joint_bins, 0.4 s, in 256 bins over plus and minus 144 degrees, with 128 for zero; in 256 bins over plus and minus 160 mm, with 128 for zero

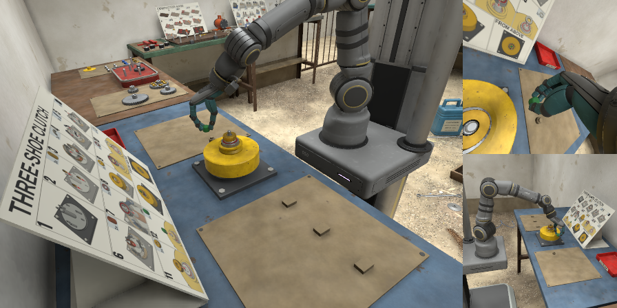R joints 37 3 34 109 -38 45 63, 492 -91 96, 0 -1 -100, 71 -71 1, 11, tips 13 27 105, 20 50 105, 6 51 105. Torso joints 368. Base. Camera 731 495 405, -39 -75 -54, -86 51 -8

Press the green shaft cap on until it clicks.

123 124 132 126 130 137 132 0 128 128 128 128 128 128 128 128 128 128 128 128 128
